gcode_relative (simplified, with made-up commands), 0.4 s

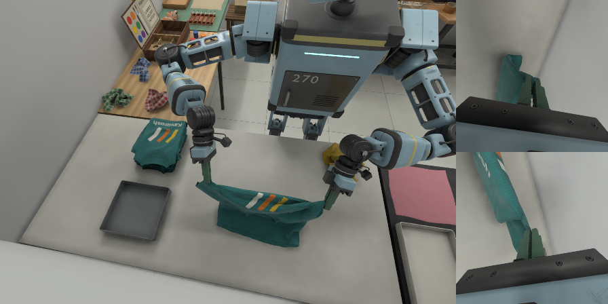R 511 -349 1054, 66 17 -73, 75 -8 66, 3. L 520 57 1009, 64 -18 -75, 76 6 64, 5. Base. Camera 800 -201 1741, -50 -12 -86, -18 98 -3

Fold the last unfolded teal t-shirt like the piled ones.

T1 G91 G1 X-47.8 Y-0.4 Z-46.8 A0.1 B4.2 C0.4 S4.4
T2 G91 G1 X-45.6 Y-0.6 Z-37.6 A0.2 B4.2 C-0.4 S0.0
